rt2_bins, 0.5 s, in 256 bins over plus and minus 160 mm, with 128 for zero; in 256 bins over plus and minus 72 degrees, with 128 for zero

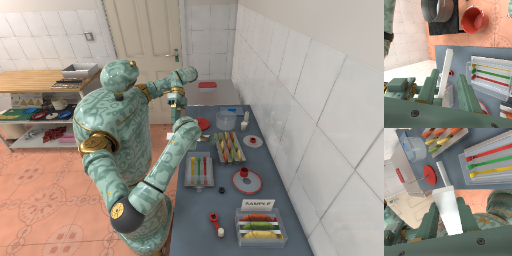R 423 -89 272, -3 71 -70, 0 -70 -71, 31. L 336 -27 299, 2 -71 -70, 20 69 -69, 32. Base. Camera 530 -716 790, -14 79 -59, 99 14 -4

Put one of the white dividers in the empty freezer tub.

0 128 128 128 128 128 128 194 128 128 128 128 128 128 181 121 63 123
